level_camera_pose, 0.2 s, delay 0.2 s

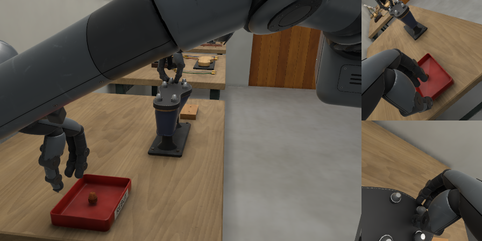R -26 238 1068, 1 100 0, -89 1 45, 21, tips 17 28 123, 25 66 124, 6 66 124, -13 41 61. L -187 280 484, 0 100 0, -27 0 -96, 30, tips 17 -24 123, 26 -70 125, 6 -70 125, -13 -40 67. Base. Camera 416, 1 34 94, 100 -2 0
R493559517501600500411501545021t500500500i500500500m500500500r500500500 L453570371500600500473500404030t500500500i500500500m500500500r500500500 B500500500

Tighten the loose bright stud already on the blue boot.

R494560517500600499401500483025t500498501i500502501m500501501r500499506
